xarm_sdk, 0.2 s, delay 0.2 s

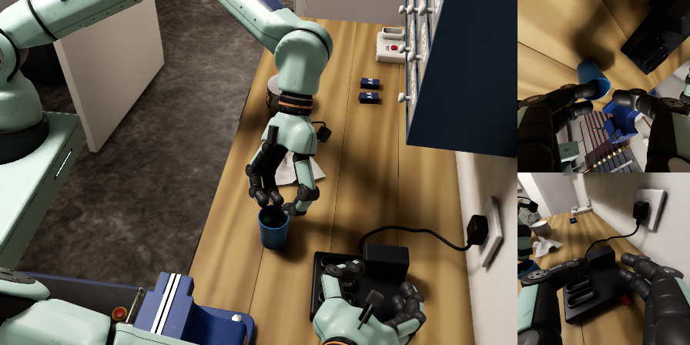R 841 -134 108, 32 87 -38, 89 -41 -19, 56, tips 0 -40 176, 15 38 178, -15 38 178. L 668 10 91, -7 -54 -84, 68 -64 36, 28, tips 0 25 159, 15 -22 160, -15 -28 160. Camera 727 -585 805, -11 69 -72, 99 15 -1
right.set_servo_cartesian([841.0, -133.6, 108.5, -153.8, -65.0, 41.5])
right.set_gripper_position(312)
right.move_thumb(0.0, -40.0, 176.5)
right.move_index(15.2, 38.2, 178.1)
right.move_middle(-15.2, 38.4, 178.0)
left.set_servo_cartesian([667.7, 10.2, 90.6, 156.8, 24.6, 36.5])
left.set_gripper_position(155)
left.move_thumb(0.0, 25.0, 159.1)
left.move_index(15.2, -22.3, 159.9)
left.move_middle(-15.2, -28.2, 160.2)

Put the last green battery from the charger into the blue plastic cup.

right.set_servo_cartesian([841.0, -133.6, 108.2, -153.7, -64.9, 41.5])
right.set_gripper_position(314)
right.move_thumb(0.0, -40.7, 176.3)
right.move_index(15.2, 38.1, 178.0)
right.move_middle(-15.2, 38.7, 178.0)
left.set_servo_cartesian([667.0, 9.0, 90.4, 156.8, 24.6, 36.5])
left.set_gripper_position(160)
left.move_thumb(0.0, 26.6, 159.5)
left.move_index(15.2, -24.3, 159.8)
left.move_middle(-15.2, -25.1, 160.2)
